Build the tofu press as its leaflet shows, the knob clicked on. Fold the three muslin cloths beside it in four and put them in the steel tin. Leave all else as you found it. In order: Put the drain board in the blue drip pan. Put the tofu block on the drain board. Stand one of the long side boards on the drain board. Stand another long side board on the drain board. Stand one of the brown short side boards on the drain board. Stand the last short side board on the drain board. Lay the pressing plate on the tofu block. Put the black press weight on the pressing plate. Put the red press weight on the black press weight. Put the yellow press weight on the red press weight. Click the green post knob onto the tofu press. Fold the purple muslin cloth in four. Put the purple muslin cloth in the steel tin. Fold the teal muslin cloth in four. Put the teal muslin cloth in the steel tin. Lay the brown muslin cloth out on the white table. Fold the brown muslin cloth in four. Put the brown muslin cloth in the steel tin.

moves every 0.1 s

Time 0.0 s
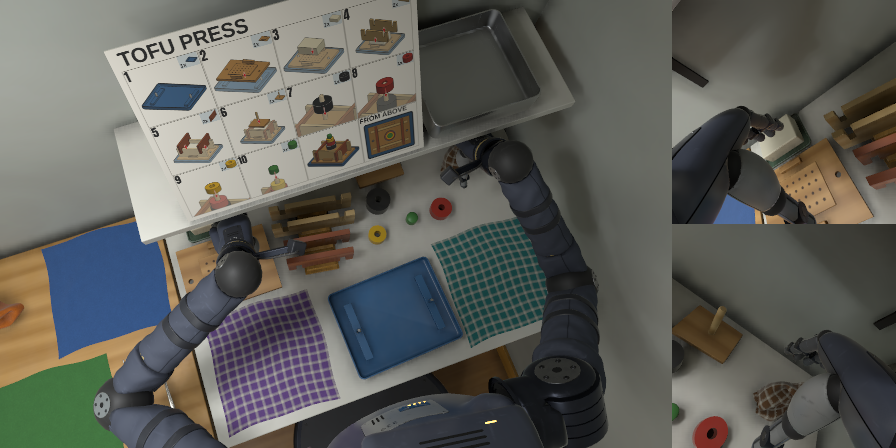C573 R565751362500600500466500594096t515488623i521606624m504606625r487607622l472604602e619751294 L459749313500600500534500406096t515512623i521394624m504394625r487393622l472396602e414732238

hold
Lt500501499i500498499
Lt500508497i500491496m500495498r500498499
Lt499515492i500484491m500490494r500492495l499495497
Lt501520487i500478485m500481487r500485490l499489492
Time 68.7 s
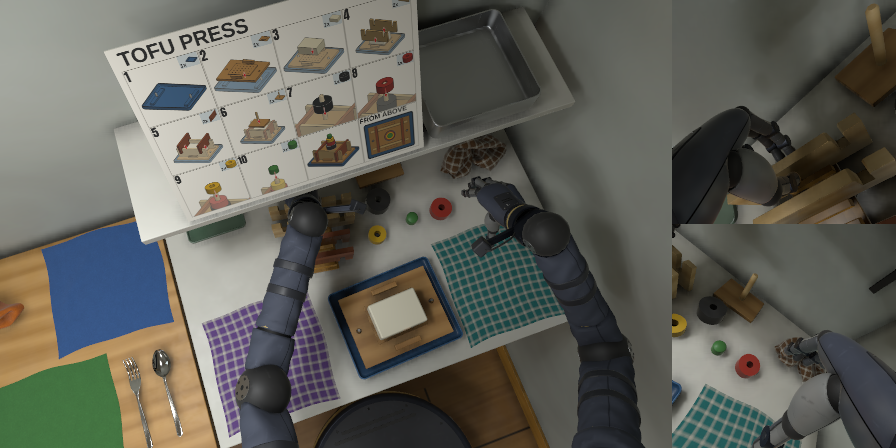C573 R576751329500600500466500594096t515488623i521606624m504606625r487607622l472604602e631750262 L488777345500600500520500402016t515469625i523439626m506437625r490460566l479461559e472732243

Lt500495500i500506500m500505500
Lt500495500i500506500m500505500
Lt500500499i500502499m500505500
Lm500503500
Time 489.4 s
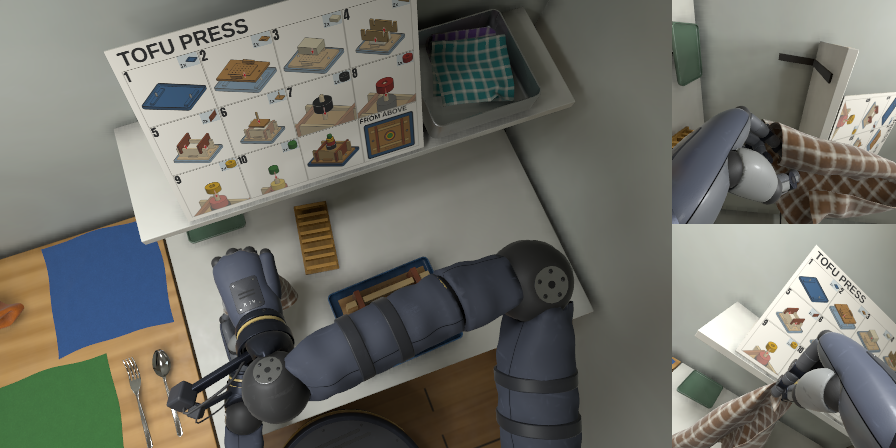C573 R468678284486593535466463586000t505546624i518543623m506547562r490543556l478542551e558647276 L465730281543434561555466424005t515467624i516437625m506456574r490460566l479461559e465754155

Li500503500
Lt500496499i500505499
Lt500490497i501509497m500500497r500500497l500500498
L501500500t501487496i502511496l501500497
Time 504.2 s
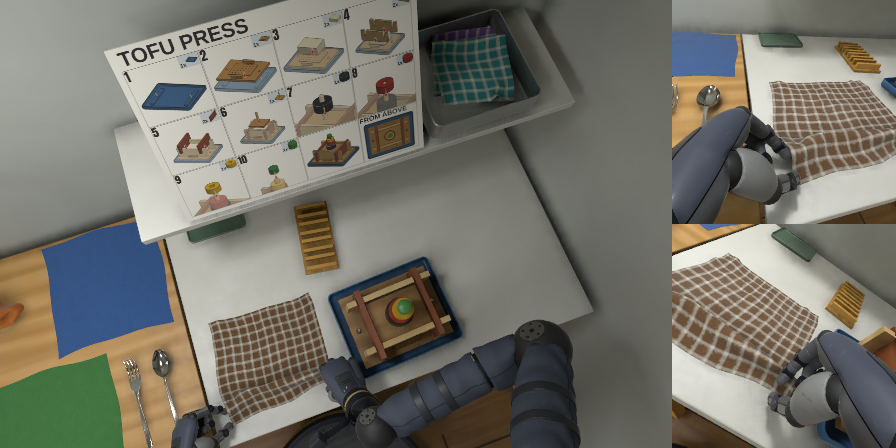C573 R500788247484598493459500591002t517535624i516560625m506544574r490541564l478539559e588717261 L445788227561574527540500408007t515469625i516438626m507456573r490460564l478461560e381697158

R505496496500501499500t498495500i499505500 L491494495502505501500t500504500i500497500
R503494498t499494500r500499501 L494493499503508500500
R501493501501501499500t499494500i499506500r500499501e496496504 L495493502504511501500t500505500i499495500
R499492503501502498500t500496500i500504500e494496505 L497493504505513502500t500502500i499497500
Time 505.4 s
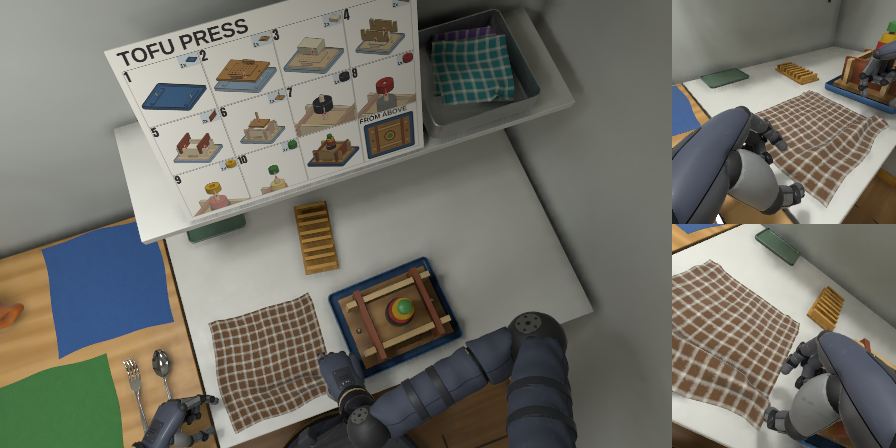C573 R500779250490599496465500594027t515518624i515576625m506543574r490540566l478539559e584714264 L440779230565576510493518402026t515482625i515425626m506456574r490460566l478461560e379688160

R497496507501501498500i500503500 L502496509498498508500t500504500i500496500e500505489
R497497508501502498500 L503497510497494509500e502516478
R498498506 L506498507497495508500
R498498505 L502498504498496506500
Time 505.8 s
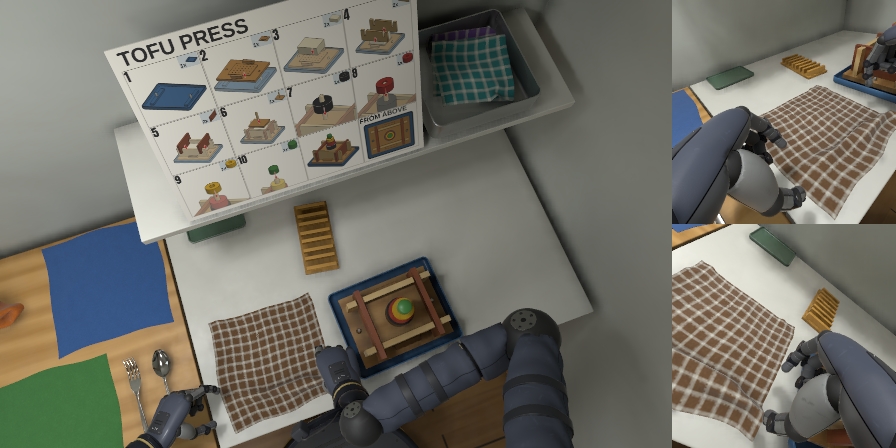C573 R499777253494600498467500595032t515515624i515579625m506543574r490540566l478539559e582714265 L442778234554584509495514401032t515486625i515420626m506456574r490460566l478461560e380694153

R498499504500501499500 L500498502498496505500
R499500504 L499498503498496505500
R498499505501501499500 L500498506498495507500e511523484
R497499508501501499500 L502497510497493509500
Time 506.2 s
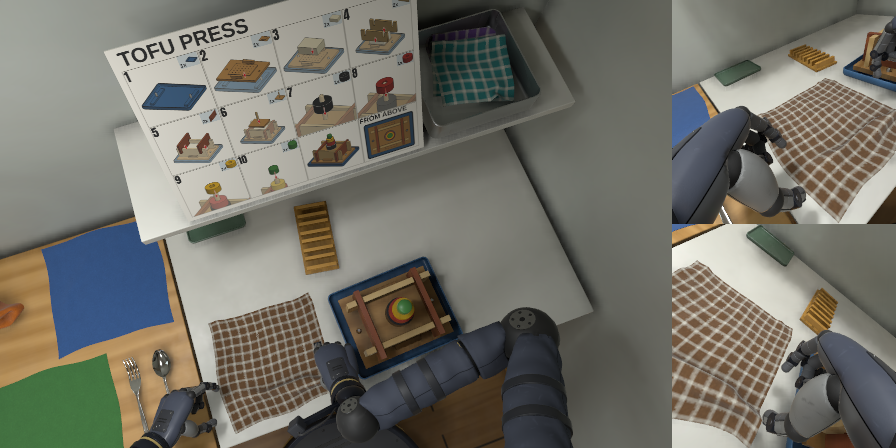C573 R498776255495600498469500595032t515515624i515580625m506543574r490540566l478539559e581713266 L441777236546588509499510401033t515486625i515420626m506456574r490460566l478461560e383703145

R497499509501501499500 L502498510496491511500
R497499509501501498500 L502497512496490512500
R496498509501501498500t501499500 L502497511496491512500
R496498510 L503497511496491512500
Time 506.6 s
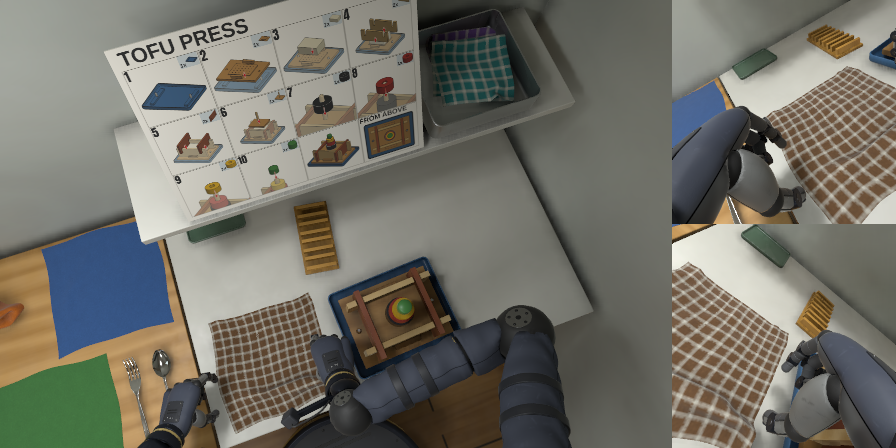C573 R497776259497600499470500595032t515515624i515580625m506543574r490540566l478539559e579712267 L441777240532594508510505401033t515486625i515420626m506456574r490460566l478461560e388713145

R496499510501502499500t500499500e494496504 L503497511496491512500
R497499509501502498500 L504498511496492512500
R497499507 L503498510496493511500
R498499506500501499500 L502498508496493509500
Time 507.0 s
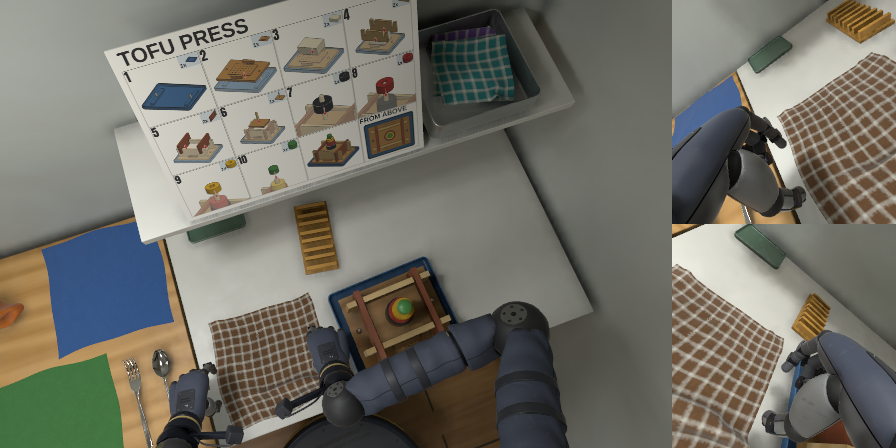C573 R495776263499600501472499596033t515514624i515580625m506543574r490540566l478539559e577711268 L442776244514599505522502403033t515486625i515420626m506456574r490460566l478461560e393721153

R499499503 L502499505497495506500
L501499502499498503500
hold
hold
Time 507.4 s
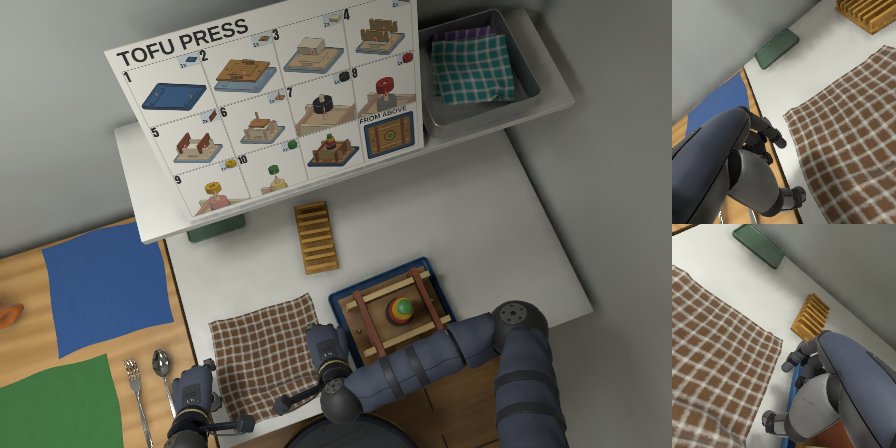C573 R495775264500600501473499596033t515514624i515580625m506543574r490540566l478539559e576711268 L442776246507600503528501404033t515486625i515420626m506456574r490460566l478461560e395723157

R500500500
R500502501 L500502501t500499500i500501500
R500506502 L500506503500501501500
R499510502i500501500 L500510504t500500499i500500499
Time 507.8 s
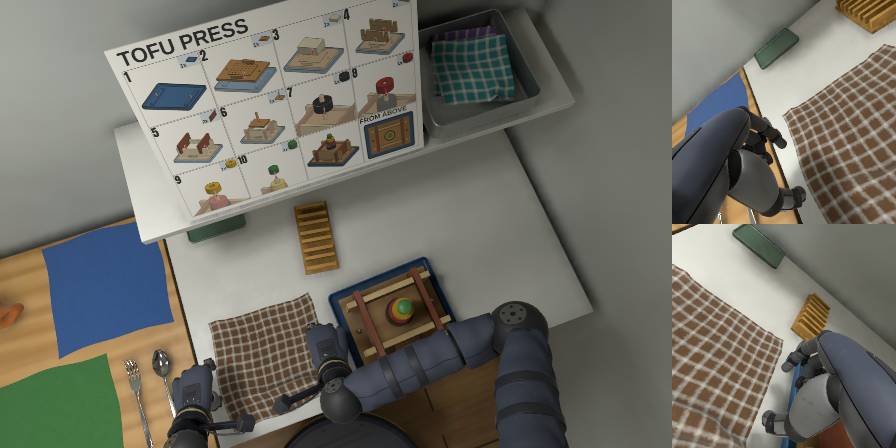C573 R495776264500600501473499596033t515514624i515580625m506543574r490540566l478539559e576711268 L442776246507600503528501404032t515486625i515421626m506456574r490460566l478461560e396724157

R499513502 L499513505500501500500t500501500i500499500
R499515502t500499500 L498515506500502500500t500502500
R499516503 L498515507500502501500i500499500
R499515503i500501500 L499514506i500499500
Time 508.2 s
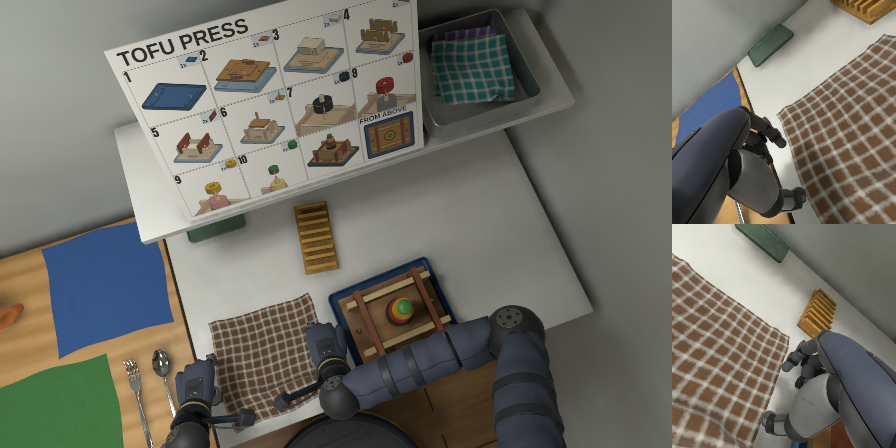C573 R494783266500600501473499596033t515513624i515580625m506543574r490540566l478539559e576714266 L441783249506600502525501403034t515487625i515420626m506456574r490460566l478461560e397725158

R500513502e497503499 L499513505
R500510501 L499511503500501500500
R499507501 L500508502
R500506500 L500506501
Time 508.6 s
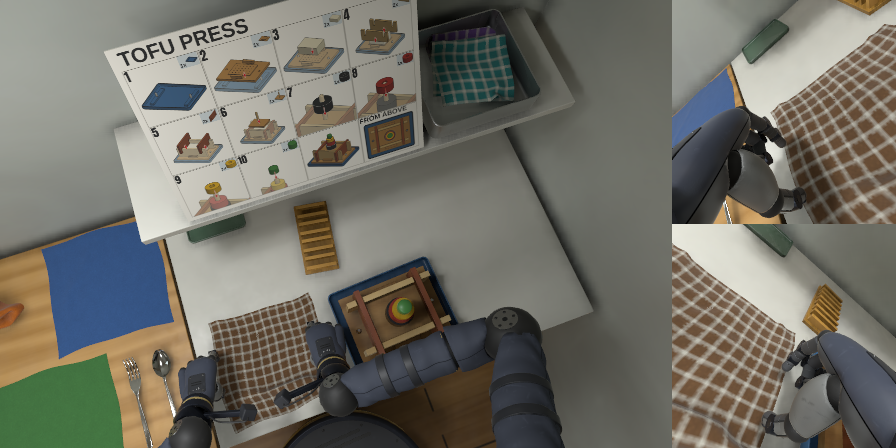C573 R494787266500600501472499596034t515513624i515581625m506543574r490540566l478539559e575715266 L441787250505600502524501403034t515487625i515419626m506456574r490460566l478461560e399727159

R500505500 L500505501
R500505500 L500505500
R500505500 L500505500
R500505500 L500505500
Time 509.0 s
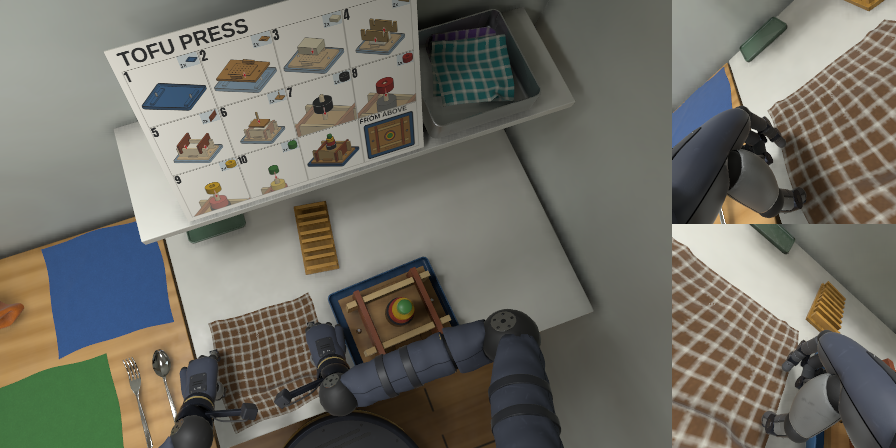C573 R494790266500600501473499596034t515513624i515581625m506543574r490540566l478539559e575716265 L441790251505600502524501403034t515487625i515419626m506456574r490460566l478461560e399728159

R500505500 L500505500
R500505500 L500505500
R500505500 L500505500
L500505499
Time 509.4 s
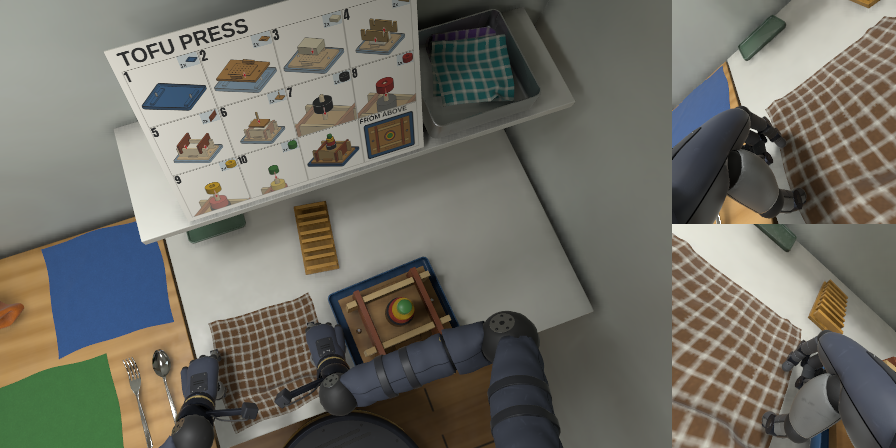C573 R494791267499600501473499596034t515513624i515581625m506543574r490540566l478539559e574717265 L441791251505600502524501403035t514487624i515419626m506456574r490460566l478461560e400728159

Lt501500500
R500504500
Rt501499501
L499505499
Rt501503500i500497500 Lt501497500i500503500
R501504500t501508500i500492500m500500498r500500498l501500499 Lt501492499i500508499m500500498r500500499l501500499
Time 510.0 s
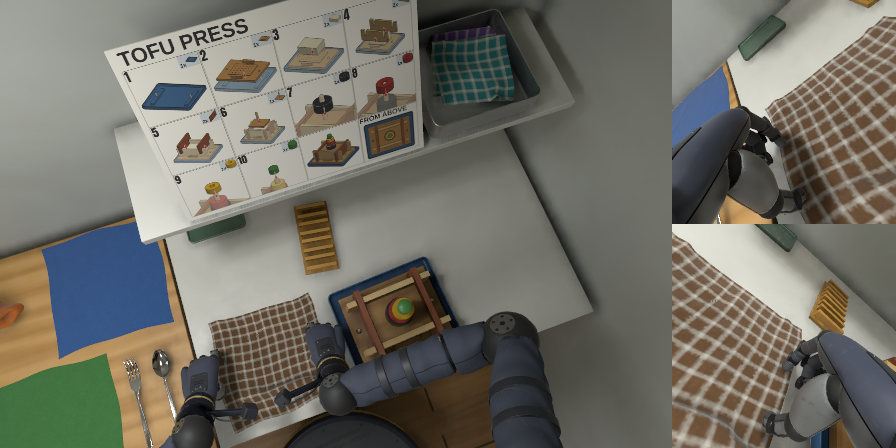C573 R494791266499600500472500596034t514513624i515581625m506543574r490540566l478539559e574717265 L441791251506600502524501403035t514487624i515419626m506456574r490460566l478461560e400728159

Rt502512499i501488499m500500497r500500497l501500497 Lt501487499i501513499m500500497r500500497l501500497
Rm500500497 Lt501487499i501512499m500500497
Rt502512499i501491499m500500497r500500497l501500497 Lt501487499i501510499m500500497r500500497
Rt501507500i500496500m500500497r500500497l501501497 Lt501493499m500500497r500500497l501500498
